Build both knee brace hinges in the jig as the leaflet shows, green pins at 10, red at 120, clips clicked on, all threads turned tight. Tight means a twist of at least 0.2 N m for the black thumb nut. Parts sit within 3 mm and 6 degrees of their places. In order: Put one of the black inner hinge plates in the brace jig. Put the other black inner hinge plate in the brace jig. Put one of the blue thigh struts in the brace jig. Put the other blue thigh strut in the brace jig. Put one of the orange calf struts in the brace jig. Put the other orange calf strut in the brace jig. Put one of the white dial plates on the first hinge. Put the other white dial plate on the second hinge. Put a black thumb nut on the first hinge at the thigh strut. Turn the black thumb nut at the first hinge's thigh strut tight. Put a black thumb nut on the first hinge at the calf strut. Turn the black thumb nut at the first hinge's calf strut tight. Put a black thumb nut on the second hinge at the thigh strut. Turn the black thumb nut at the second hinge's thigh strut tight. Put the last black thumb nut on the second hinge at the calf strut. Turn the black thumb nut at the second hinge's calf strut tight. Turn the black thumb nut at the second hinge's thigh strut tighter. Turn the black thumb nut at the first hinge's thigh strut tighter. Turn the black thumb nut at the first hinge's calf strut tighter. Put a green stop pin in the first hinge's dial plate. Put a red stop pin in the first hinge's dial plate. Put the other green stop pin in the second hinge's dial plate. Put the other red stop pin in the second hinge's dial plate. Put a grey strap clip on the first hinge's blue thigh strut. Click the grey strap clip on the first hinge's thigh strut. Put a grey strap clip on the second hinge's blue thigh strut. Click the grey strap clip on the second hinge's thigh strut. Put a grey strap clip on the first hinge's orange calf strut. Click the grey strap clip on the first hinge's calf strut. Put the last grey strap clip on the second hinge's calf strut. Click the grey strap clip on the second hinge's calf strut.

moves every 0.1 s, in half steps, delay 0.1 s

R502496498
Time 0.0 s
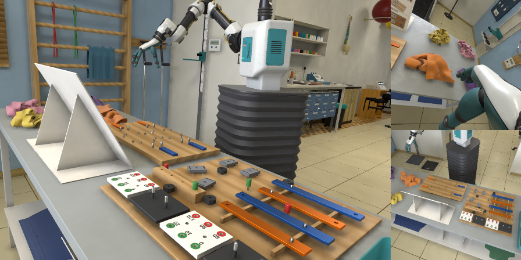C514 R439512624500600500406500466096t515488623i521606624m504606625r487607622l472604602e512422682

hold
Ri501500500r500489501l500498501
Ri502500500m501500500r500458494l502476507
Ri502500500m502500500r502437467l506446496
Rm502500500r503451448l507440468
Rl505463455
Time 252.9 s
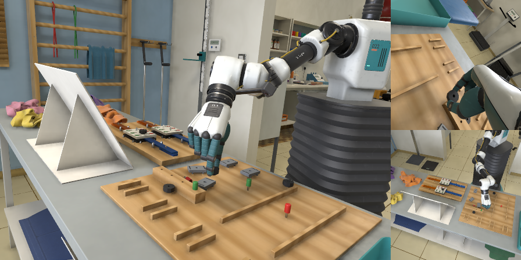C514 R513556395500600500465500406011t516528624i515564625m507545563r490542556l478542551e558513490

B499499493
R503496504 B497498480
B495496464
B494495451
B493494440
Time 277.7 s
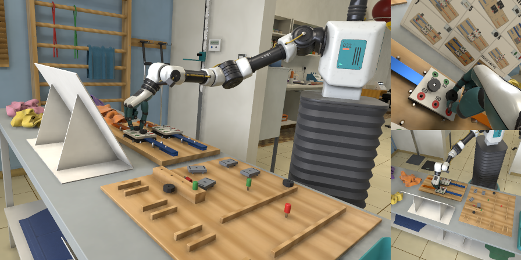C514 R450564508500600499423500437011t516528625i515564626m507545569r490542562l479541556e539513563

Rt493498500i507502500
Rt487502500i512497500
Rt486506500i514494500
Rt491508500i509493500
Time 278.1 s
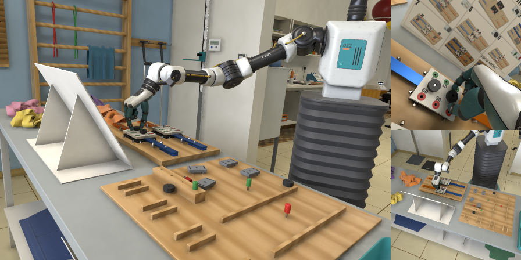C514 R450564508500600499423500437016t508525625i522567626m507545569r490542562l479541556e540513563

Rt499510500i501492499
R504496501t507512499i495489497
Rt510512498i493487496
Rt510507499i494490497
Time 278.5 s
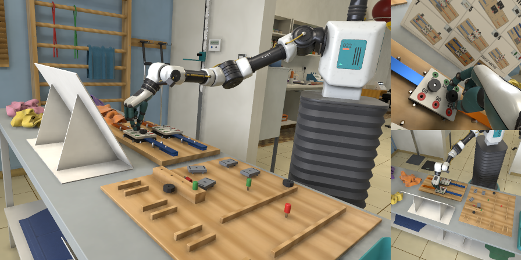C514 R450564508500600499423500437001t502535625i529558625m507545569r490542562l479541556e540513563

Rt510506499
Rt510507499i494491497
Rt511508498i494491496
Rt512508498i494490496
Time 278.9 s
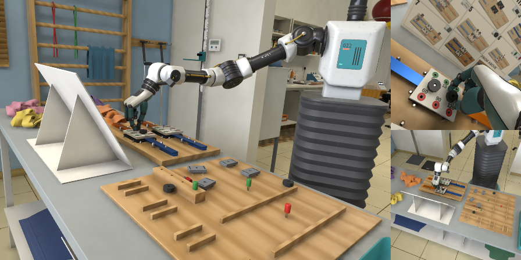C514 R450564508500600499423500437004t504533625i527560626m507545569r490542562l479541556e539513563

Rt512510497i494490496
Rt512511497i495489496
Rt511512496i496488496
hold
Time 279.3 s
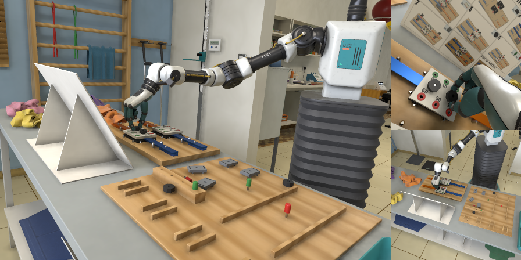C514 R450564508500600499423500437010t512529625i519563626m507545569r490542562l479541556e540513563

Rt503499499i497501499
Rt501496500i498504500
Ri499505500
Rt496498500i504503500
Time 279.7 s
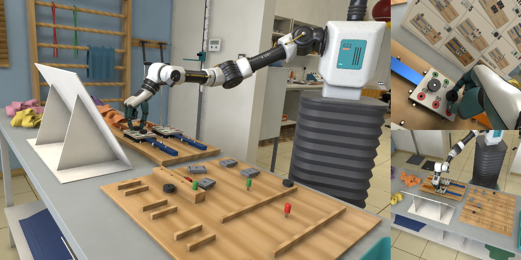C514 R450564508500600499423500437014t515526625i515565625m507545569r490542562l479541556e540513563

Rt490501500i510499500
Rt486505500i514495500
Rt487507500i512493500
Rt495508499i505492499
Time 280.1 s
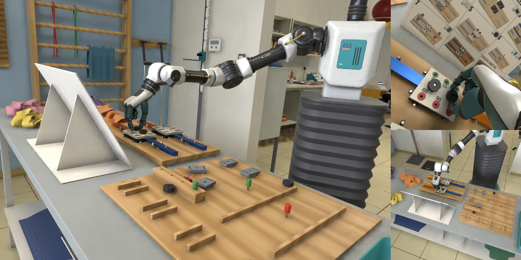C514 R450564508500600499423500437014t505526625i525566626m507545569r490542562l479541556e540513563

Rt504511499i497490498
Rt510513499i493488497
Rt511508500
Rt510507499i494491497
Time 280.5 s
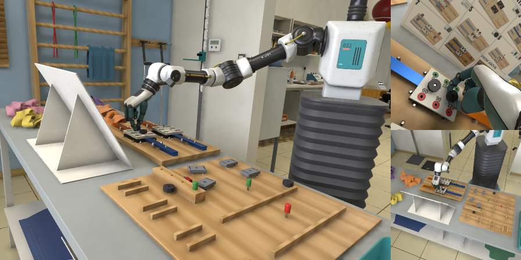C514 R450564508500600499423500437002t502535625i529558626m507545569r490542562l479541556e540513563

Rt510507498
Rt511507498i494491496
Rt512508498i494490496
Rt512509497i494490495
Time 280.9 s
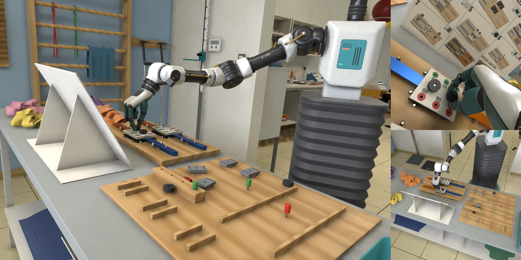C514 R450564508500600499423500437006t505532625i525560626m507545569r490542562l479541556e540513563

Rt512511497i494490496
Ri495489496
Rt510513496i496488496
Rt504500500i496500500
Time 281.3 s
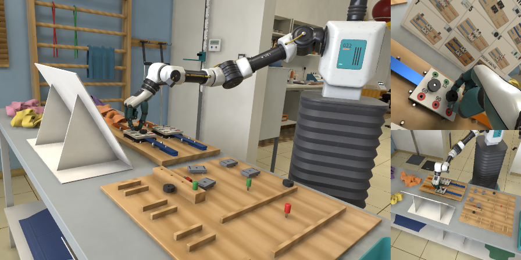C514 R450564508500600499423500437011t512528625i518563626m507545569r490542562l479541556e540513563

Rt502497500i498503500
Rt501496500i500505500
Rt499497499i503503499
Rt493500500i508501500
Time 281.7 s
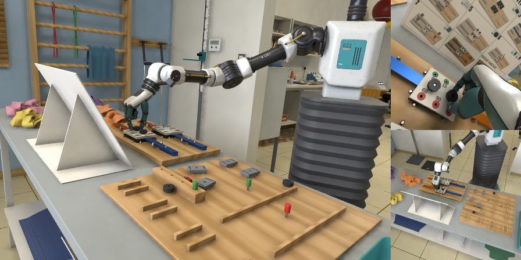C514 R450564508500600499423500437015t515525625i515566626m507545569r490542562l479541556e540513563

Rt487504500i513496500
Rt486507500i513493500
Rt492508500i508492500
Rt501509500i500491499
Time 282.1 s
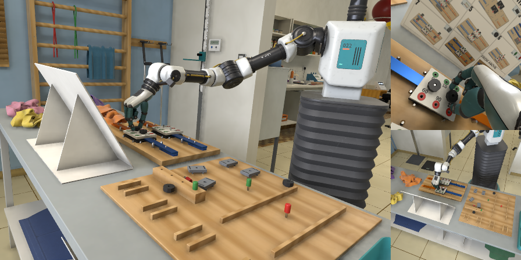C514 R450564508500600499423500437010t501529625i530563626m507545569r490542562l479541556e540513563

Rt508512499i494489497
Rt509512498i492487496
Rt511507499i494490497
Ri494490496
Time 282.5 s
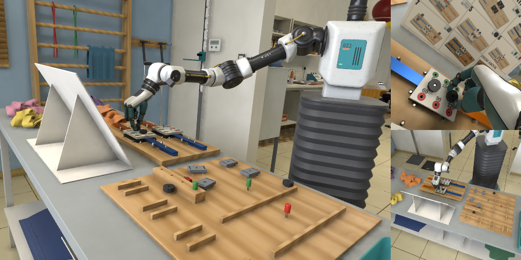C514 R450564508500600499423500437002t502535625i529559626m507545569r490542562l479541556e540513563

Rt512507499i494490496
Rt511508498i493490496
Rt512509497
Rt512510497i494489496
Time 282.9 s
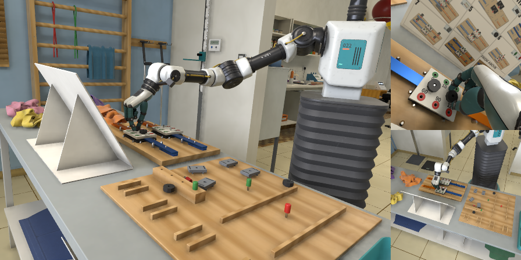C514 R450564508500600499423500437006t505532625i525561626m507545569r490542562l479541556e539513563

Rt512511496i495488495
Ri496488495
Rt509513496i498487496
Rt502498500i498501500
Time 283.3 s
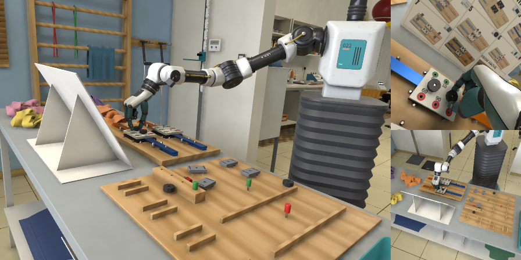C514 R450564508500600499423500437011t514529625i517564626m507545569r490542562l479541556e540513563

R504494501t501495500i499504500
Rt499496500i501504500
Rt494498500i505502500
Rt488502500i511498500
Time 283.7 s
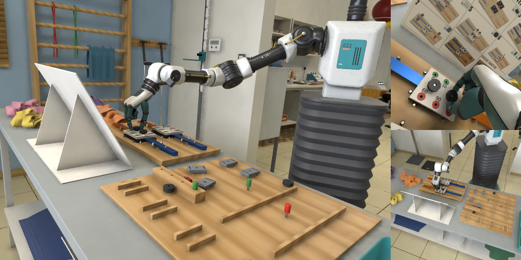C514 R450564508500600499423500437016t516525625i516567626m507545569r490542562l479541556e540513563

Rt485506500i513494500
Rt489508500i510493500
Rt497509500i503492499
Rt506511499i497490498
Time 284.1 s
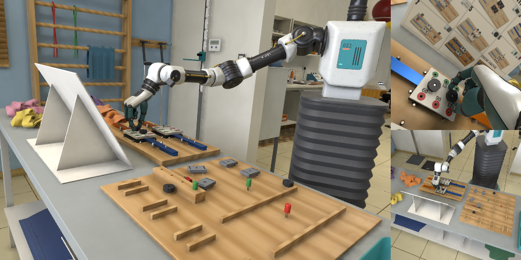C514 R450564508500600499423500437010t500529625i530563626m507545569r490542562l479541556e540513563

Rt510512498i493487496
Rt511507499i494490497
Ri494491497
Rt510506499
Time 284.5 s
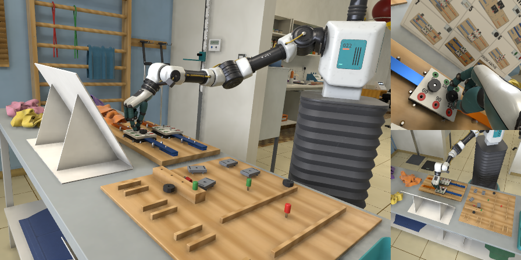C514 R450564508500600499423500437001t503535624i529558626m507545569r490542562l479541556e540513563

Rt511507498i494491496
Rt511508497i493490495
Rt511509497
Rt511511497i494489496
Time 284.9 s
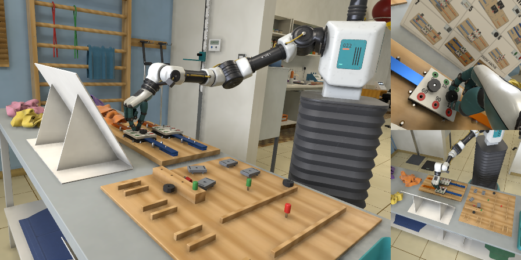C514 R450564508500600499423500437007t507531625i524561626m507545569r490542562l479541556e540513563

Rt510512496
Rt509513496i497488496
Rt503499500i497501500
Rt502497500i499504500
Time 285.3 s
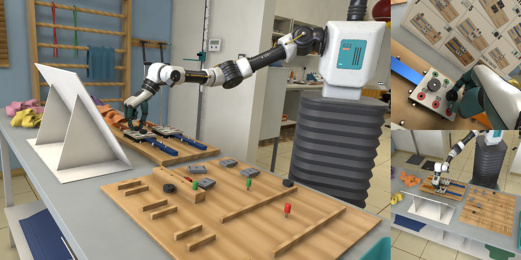C514 R450564508500600499423500437011t514528625i516563626m507545569r490542562l479541556e540513563

Rt501496500i500505500
Rt497497500i503503500
Rt491500500i509500500
Rt486504500i513496500
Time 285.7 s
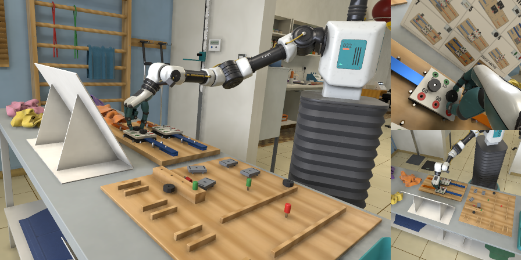C514 R450564508500600499423500437017t515524625i516568626m507545569r490542562l479541556e540513563

Rt487507500i513493500
Rt493508499i506492499
Rt502511499i498490498
R504496501t509513499i494488497
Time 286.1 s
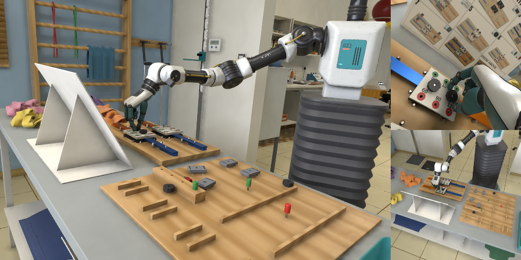C514 R450564508500600499423500437006t499532625i531560625m507545569r490542562l479541556e540513563

Rt510512499i493488497
Rt510507499i494491497
Rt510507499
Rt511507498i494491496
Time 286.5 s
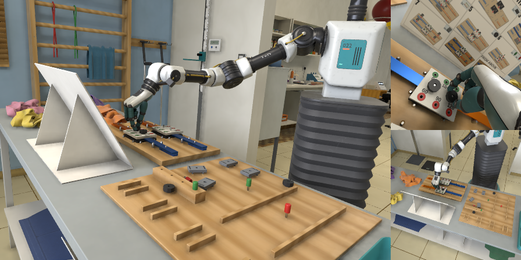C514 R450564508500600499423500437002t502535625i528559626m507545569r490542562l479541556e540513563

Rt512508498i494491496
Rt512509497i493490496
Rt512510497
Rt511512497i495489496
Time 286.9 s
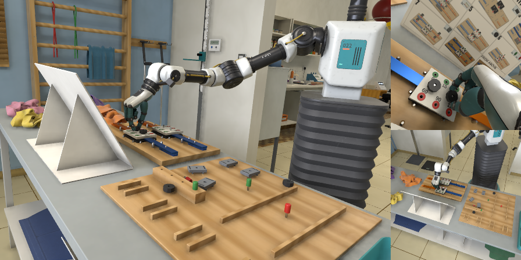C514 R450564508500600499423500437008t507531625i523562626m507545569r490542562l479541556e540513563

Rt510513496
Rt509514496i498488496
Rt503498500i498502500
Rt501495500i499505500
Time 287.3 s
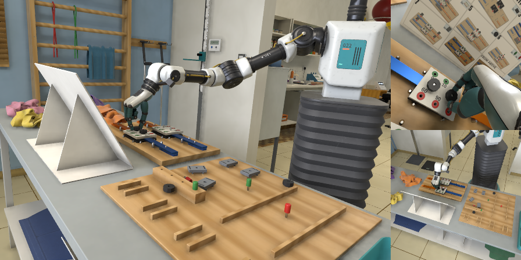C514 R450564508500600500423500437011t515528625i516563626m507545569r490542562l479541556e540513563

Rt499496500i502504500
Rt494498500i507502500
Rt488503500i512498500
Rt485507500i513494500
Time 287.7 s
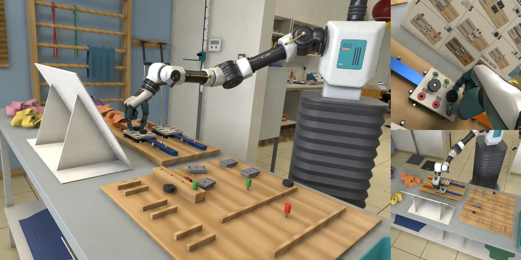C514 R450564508500600499423500437017t513524625i518568626m507545569r490542562l479541556e540513563

Rt490508499i508493499
Rt499509499i501491499
Rt507511499i495489498
Rt510512499i493487497
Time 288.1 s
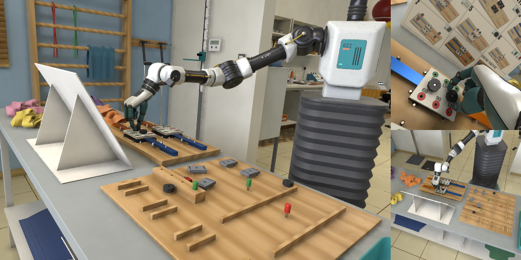C514 R450564508500600499423500437005t500532624i530560625m507545569r490542562l479541556e540513563

Rt510507500i494490497
Rt511507499
Ri494490496
Rt511508498
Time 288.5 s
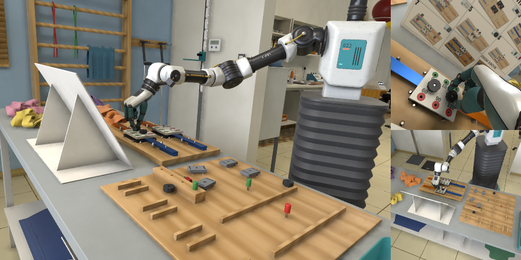C514 R450564508500600499423500437003t503534625i528560626m507545569r490542562l479541556e540513563

Rt512508497i494490495
Rt512509497i494489495
Rt512510497i494489496
Rt511511497i496488496
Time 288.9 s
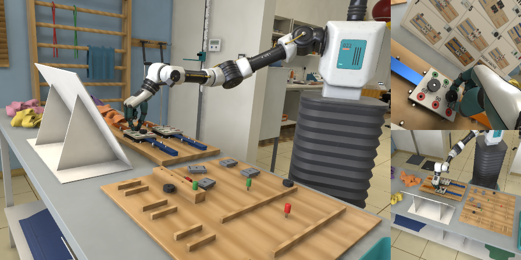C514 R450564508500600499423500437008t508531624i522563626m507545569r490542562l479541556e540513563

Ri498487496
Rt504498500i498501500
Rt502495500i499504500
Ri500504500
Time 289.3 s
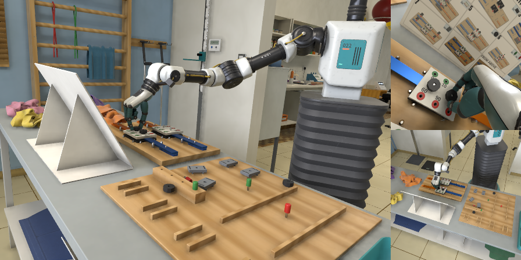C514 R450564508500600499423500437012t514528625i515565626m507545569r490542562l479541556e539513563

Rt496497500i504502500
Rt490501500i510499500
Rt486505500i514495500
Rt488507500i512494500
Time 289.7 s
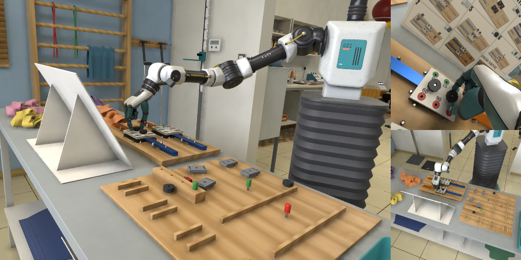C514 R450564508500600499423500437017t510524625i520567626m507545569r490542562l479541556e540513563

Rt495509499i504492499
Rt504511499i497490498
Rt509513498i493487496
Rt511508500i493489497
